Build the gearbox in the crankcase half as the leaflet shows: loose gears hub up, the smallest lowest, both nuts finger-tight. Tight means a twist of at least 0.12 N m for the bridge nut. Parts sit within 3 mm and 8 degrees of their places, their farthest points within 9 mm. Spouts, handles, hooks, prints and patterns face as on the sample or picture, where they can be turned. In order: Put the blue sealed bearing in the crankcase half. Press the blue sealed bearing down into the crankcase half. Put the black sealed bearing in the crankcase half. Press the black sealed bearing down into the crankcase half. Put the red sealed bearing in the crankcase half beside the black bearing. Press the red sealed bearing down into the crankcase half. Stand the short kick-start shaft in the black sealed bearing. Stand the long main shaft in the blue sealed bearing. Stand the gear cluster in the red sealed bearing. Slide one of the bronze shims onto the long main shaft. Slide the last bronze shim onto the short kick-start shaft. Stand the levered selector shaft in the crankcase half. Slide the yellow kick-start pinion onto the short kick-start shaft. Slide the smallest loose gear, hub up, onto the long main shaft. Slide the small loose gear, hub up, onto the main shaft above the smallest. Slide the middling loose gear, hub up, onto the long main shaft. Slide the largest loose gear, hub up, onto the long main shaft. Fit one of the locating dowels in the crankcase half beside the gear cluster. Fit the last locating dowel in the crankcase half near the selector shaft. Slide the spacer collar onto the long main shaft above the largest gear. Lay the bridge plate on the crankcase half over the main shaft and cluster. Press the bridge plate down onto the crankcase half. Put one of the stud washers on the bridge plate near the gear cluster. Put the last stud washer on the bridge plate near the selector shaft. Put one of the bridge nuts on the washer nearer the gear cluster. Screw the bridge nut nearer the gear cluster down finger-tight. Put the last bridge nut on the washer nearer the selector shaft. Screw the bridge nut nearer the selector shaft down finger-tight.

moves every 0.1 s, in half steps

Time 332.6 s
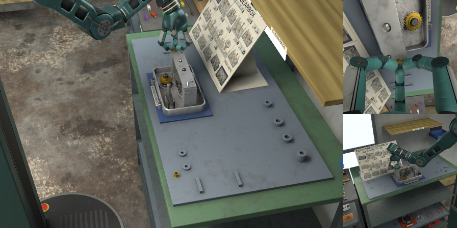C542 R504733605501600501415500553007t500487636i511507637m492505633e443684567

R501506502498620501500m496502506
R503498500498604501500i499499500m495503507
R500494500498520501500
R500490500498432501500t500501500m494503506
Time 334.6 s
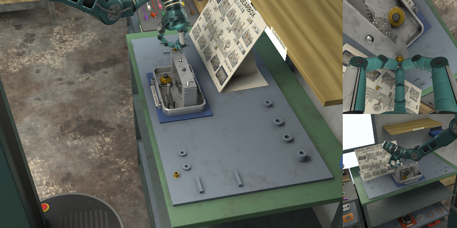C542 R504732605500600501450499587009t500487637i511506637m489506637e450675574

R496494495497392500500i503502503
R495496494497384500500i501501501
R498498494499384498500t500501499i499500498
R502502496499382498500t500502498
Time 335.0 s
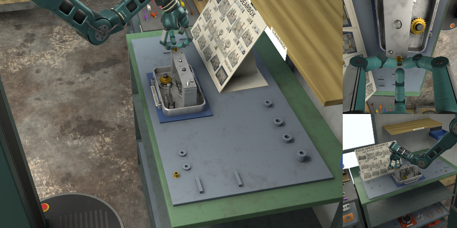C542 R504731605500600500404500528011t500485639i512507639m489506637e441687565

R502508499500382500500i498499498
R502514499500400500500t500502498
R500516497502482499500
R499518498500570500500
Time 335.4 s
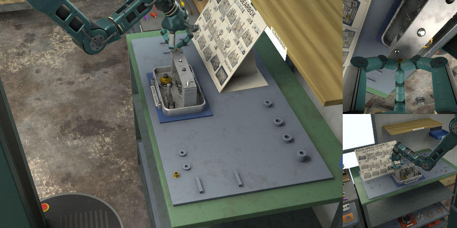C542 R504733604501600501402501479008t500487637i509505634m488507637e438691558

R498518501498612501500i502501502
R500516503498620501500
R500516503498620501500i503502504
R500514503498620501500m502499500
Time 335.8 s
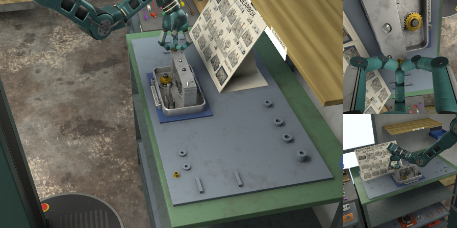C542 R504733604500600501415500552008t500488636i509505633m488507636e443684567

R501508502498622501500i503502506
R501500502498604501500t500500501
R501494502496522501500i504502506
R498490501497434500500
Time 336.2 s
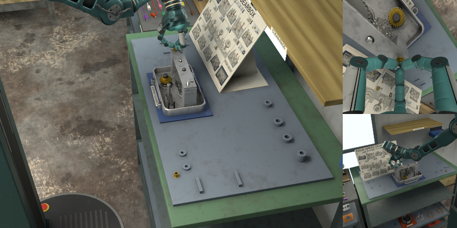C542 R505732605500600501457499590008t500487637i510506636m490506637e450675574

R496492498497392500500t500501500i503502504m499500500
R495496496497384500500t500502499
R496498495499382498500t500501499i501500500
R501502494499384498500i498499497
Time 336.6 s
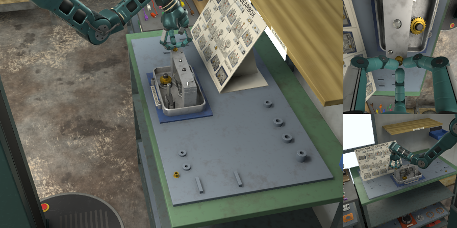C542 R503731605500600500401500517009t500488636i513507640m489506637e441687565

R503508498500382500500
R502514499500398500500t500499500
R502516499500482497500
R499518498500570500500
